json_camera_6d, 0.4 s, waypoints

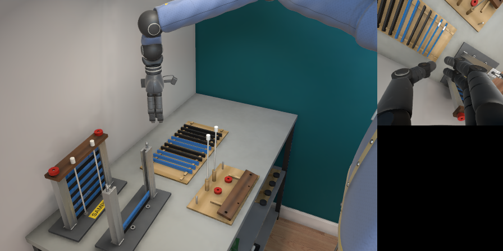R -124 -39 1295, 3 89 46, 3 46 -89, 17, tips 0 -21 176, 15 19 178, -15 19 178. Base. Camera 907, -2 -86 -52
{"arm": {"position": [-0.124, -0.039, 1.295], "rotation": [0.999, -0.036, 0.013, 0.029, 0.464, -0.885], "gripper": 0.017, "thumb": [0.000, -0.021, 0.176], "index": [0.015, 0.019, 0.178], "middle": [-0.015, 0.019, 0.178]}, "base": [0.000, 0.000, 0.000]}

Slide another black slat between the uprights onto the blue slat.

{"arm": {"position": [-0.060, -0.043, 1.421], "rotation": [0.986, 0.068, -0.153, -0.167, 0.459, -0.872], "gripper": 0.017, "thumb": [0.000, -0.021, 0.176], "index": [0.015, 0.018, 0.178], "middle": [-0.015, 0.018, 0.178]}, "base": [0.000, 0.000, 0.000]}
